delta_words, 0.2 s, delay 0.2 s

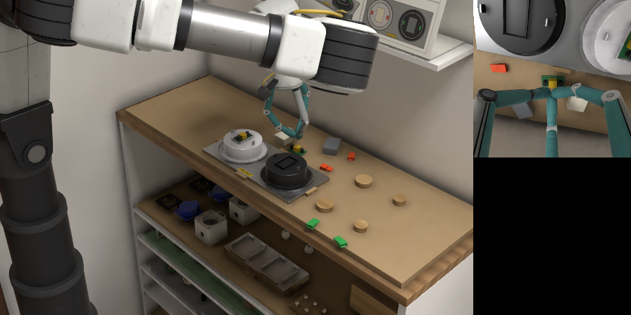R 118 765 1261, 17 98 14, -41 -6 91, 1, tips 0 -8 196, 6 3 195, -6 3 195. Base. Camera 1688, -1 55 84, 100 2 0

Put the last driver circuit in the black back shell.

R down 10 away 1 tipaway 0 open 23t500490504i510506504m489506504 B500500500
